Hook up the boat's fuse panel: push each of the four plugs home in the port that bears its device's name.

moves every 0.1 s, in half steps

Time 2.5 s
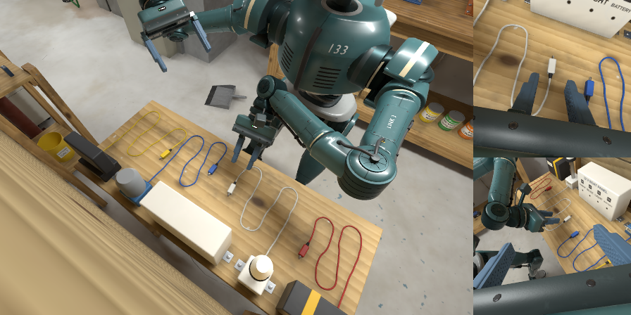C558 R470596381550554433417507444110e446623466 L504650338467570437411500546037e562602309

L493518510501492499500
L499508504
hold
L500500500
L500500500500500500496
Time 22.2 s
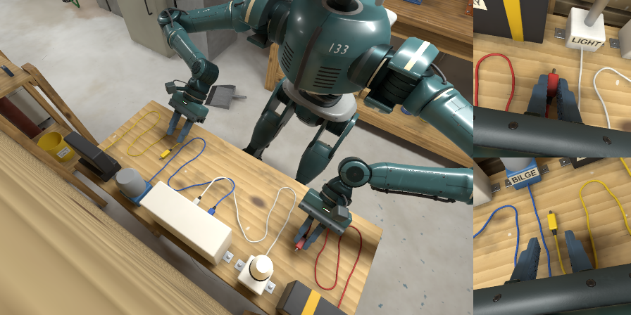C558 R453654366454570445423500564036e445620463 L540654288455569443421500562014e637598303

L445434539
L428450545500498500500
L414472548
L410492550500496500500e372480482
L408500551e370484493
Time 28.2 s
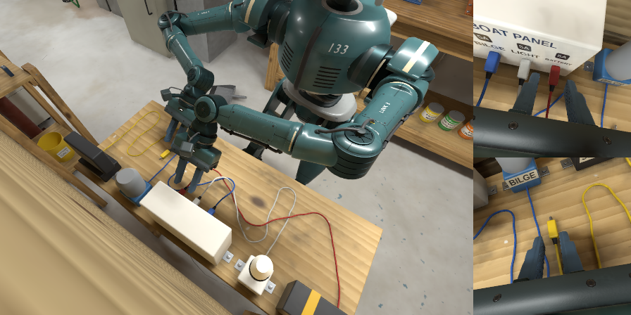C558 R449658361454569444423500563022e445622460 L469644320466579448416499555035e555593315

R479528475 L580464490496500502500
R485524484499500501500 L594478473496500502500
R491518489 L599484464494498503500
R496512493499500501478 L596484464494498503500
L596484464494500503500e594488464
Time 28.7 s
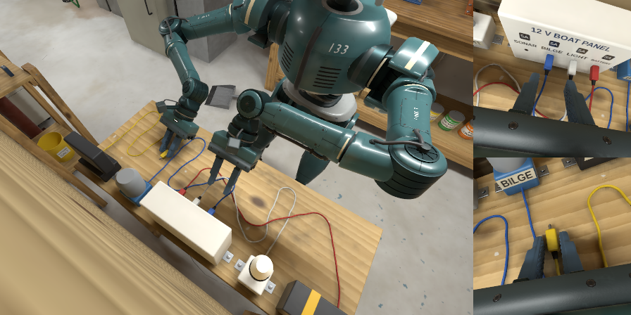C558 R445663357454568443423500563019e445625458 L492637314464575445416500555035e575588304

R500502500 L599484464494500503500e598486471
L599486464494500503500
L599486464493500502500
L599486464493500502500
L596486464494500503500
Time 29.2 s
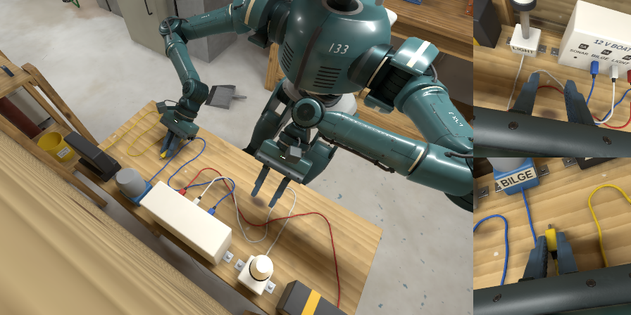C558 R445664357454568443422500563014e445625458 L519633305461571441417500555035e603587298

L588486467496500502500e611504507
L578488472496498502500
L564490478496498502500
L553492481
L539494484497500500500
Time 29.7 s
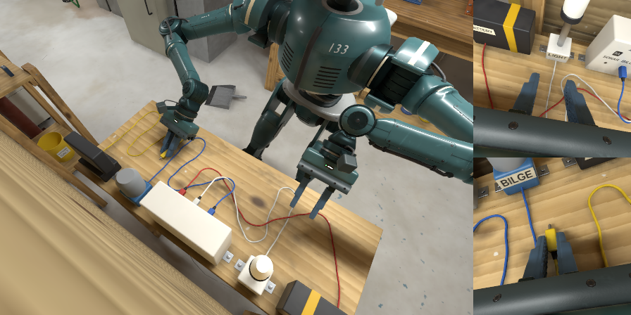C558 R445664357454568443422500563014e445625458 L538629298460568439416500555035e629590301

L525496491
L513498495
hold
hold
R507482496
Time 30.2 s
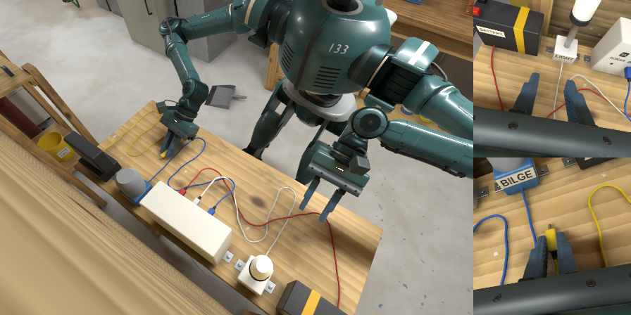C558 R445664357454568443422500563014e445625458 L542629297460567438416500555035e633591302

R517460491
R529436483
R539426476e491480451
R555436461501498499500e495484427
R567452445e501496408
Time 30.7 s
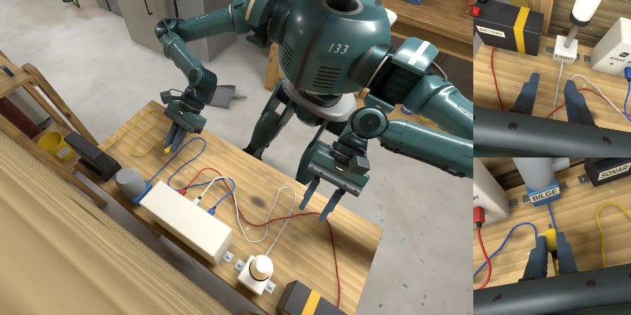C558 R454649351454568443422500563014e444621447 L542629297460567438416501555035e633591302

R575474434500496500500e513504395
R578490428500494500500e523506393
R579500426
R578502428499496501500
R578500428499494501500 L500500500
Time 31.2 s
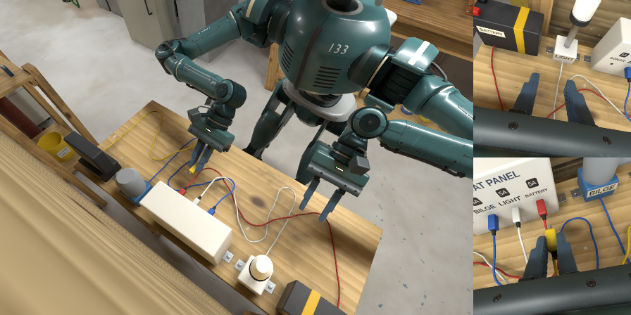C558 R474646332456568442420500560014e450623419 L542629297460567438416501555035e633591302

R578500428500494500500e546496412
R578500428500494500500e545470413
R578500428e551472419
R568502432499496499500e553484432
R559508437499496499500e552496444
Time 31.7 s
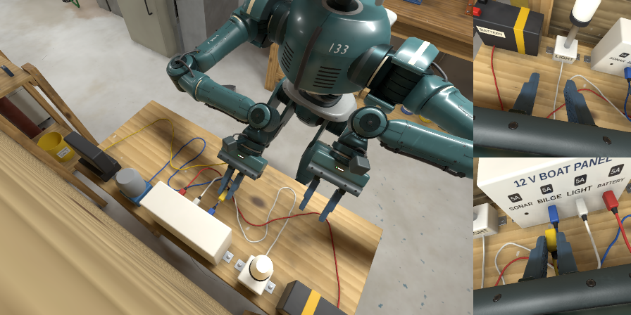C558 R494646313458568440418500557014e464619397 L542629297460567438416501555035e633591302

R529518448500496500500
R504526457
R489526468
R489520479
R493512490
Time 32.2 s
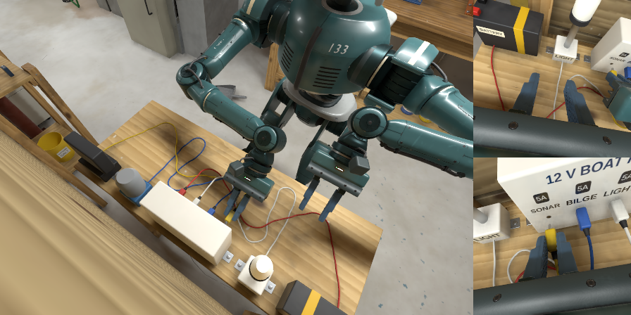C558 R497651302460568439417500555014e470620392 L542629297460567438416501555035e633591302

hold
hold
hold
hold
R497500497
R497498494
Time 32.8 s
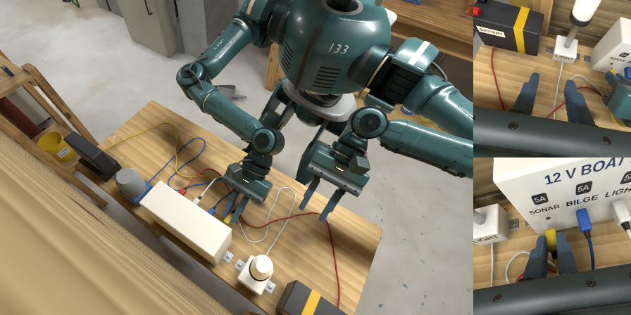C558 R496652302459568439417499555014e470621392 L542629297460567438416501555035e633591302

R497498492500498500500
R497498492
R494500492
R493500490
R493500490
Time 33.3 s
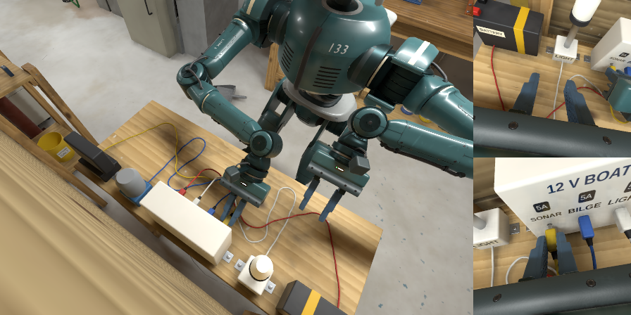C558 R495652300460569439416499555014e470620391 L542629297460567438416501555035e633591302

R494500489
R492500488
R491500486
R489500482497500500500
R488500481
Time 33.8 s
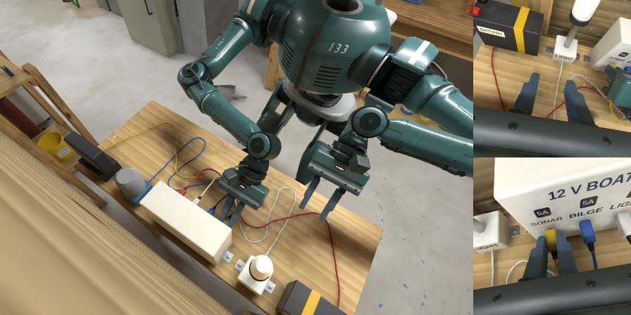C558 R493652298460569440416500555014e471620391 L542629297460567438416501555035e633591302

hold
hold
R495500490
R497500494
R500500500
R503500503
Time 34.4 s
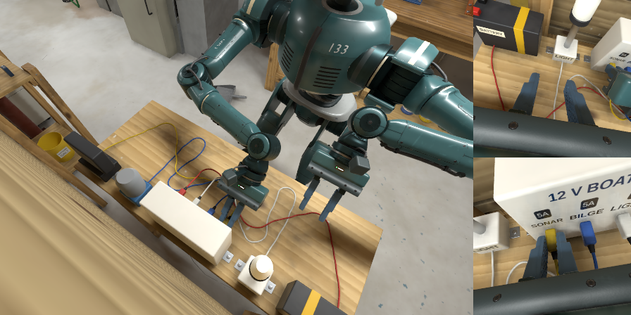C558 R493652298460569439416500555014e471620391 L542629297460567438416501555035e633591302

hold
hold
R503500503500500500522
hold
hold
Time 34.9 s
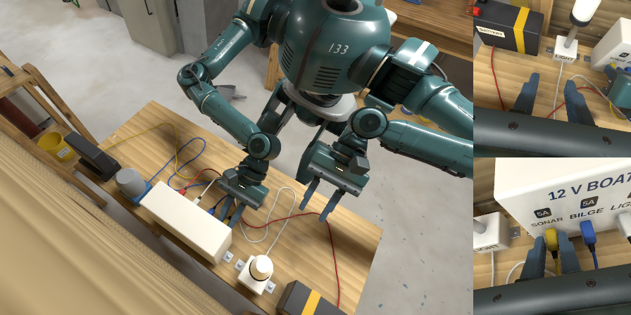C558 R494652298460568439416500555024e471620391 L542629297460567438416501555035e633591302

hold
hold
hold
R501496501
R506482511
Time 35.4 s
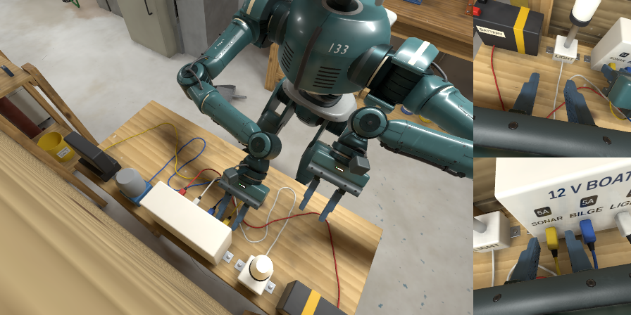C558 R494651299460568439416500555036e471620391 L542629297460567438416501555035e633591302

R512464525
R513448545
R504442564
R487450581
R471462590
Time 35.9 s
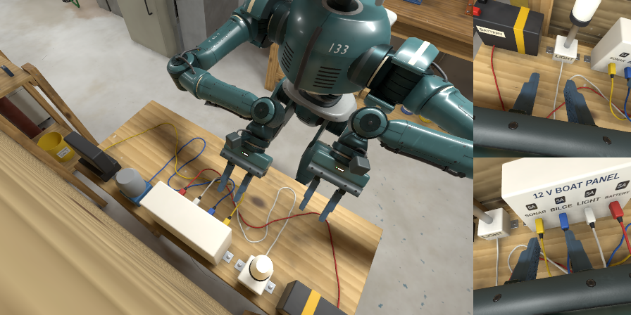C558 R494638314460568438416500554036e464616396 L542629297460567438416500555035e633591302

R464468589e440464562
R466472583499502501500e446460561
R471476572
R477480557
R482486543
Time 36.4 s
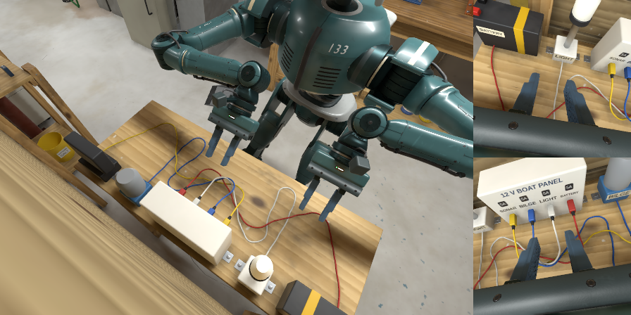C558 R487631333459567438417500555036e452610411 L542629297460567438416500555035e633591302

R488490530
R493494516
hold
hold
hold
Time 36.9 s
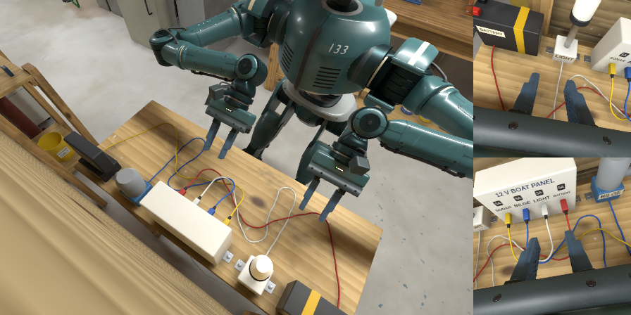C558 R485630336459567438417500555036e450609414 L542629297460567438416500555035e633591302

hold
hold
hold
hold
hold
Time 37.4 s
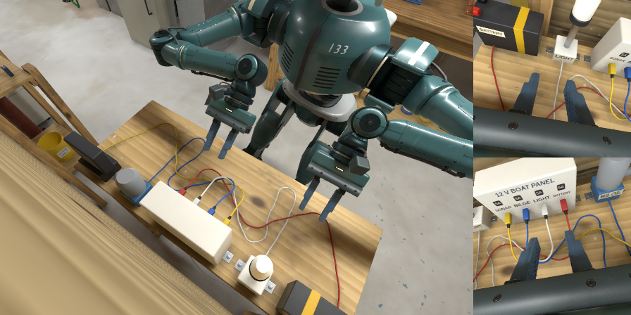C558 R485630336459567438417500555036e450609414 L542629297460567438416501555035e633591302

done
